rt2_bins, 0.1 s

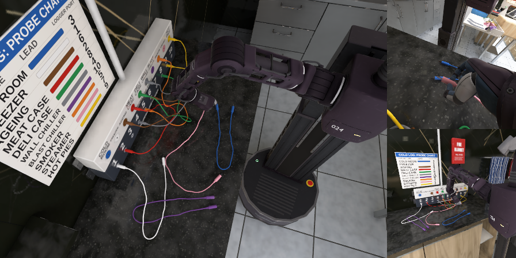R 118 -505 71, -40 -12 -91, -12 99 -8, 2, tips 16 28 90, 16 48 91, 6 38 53, -9 36 47, -18 35 43. Base. Camera 676 -266 903, -43 -25 -87, -45 89 -3

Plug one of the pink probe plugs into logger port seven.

0 125 124 129 127 128 142 255 128 128 128 128 128 128 128 128 128 128 128 128 128 128 128 128 128 128
